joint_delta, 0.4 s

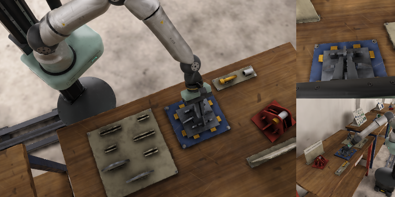R joints -49 50 -31 92 -39 24 -85, 682 195 75, 62 -33 -71, -47 -88 0, 6. Torso joints 529. Camera 693 -165 1045, -21 27 -94, 77 63 0

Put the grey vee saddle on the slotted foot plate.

R497511496501498492511494
